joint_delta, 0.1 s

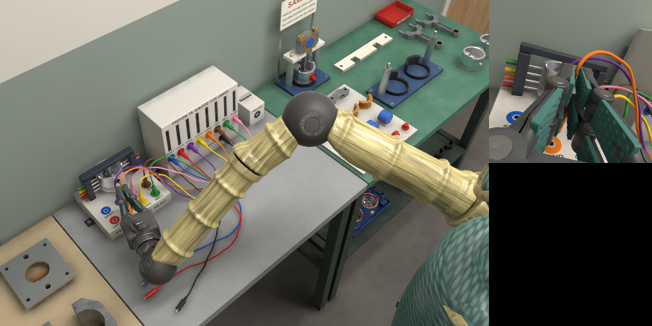R joints 117 -17 44 83 -133 -92 -50, 883 205 114, 92 -40 -1, -40 -92 3, 5. Torso joints 470. Camera 131 654 1174, 41 -52 -75, -78 -63 0

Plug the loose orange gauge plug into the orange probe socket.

R495496494498500501502495
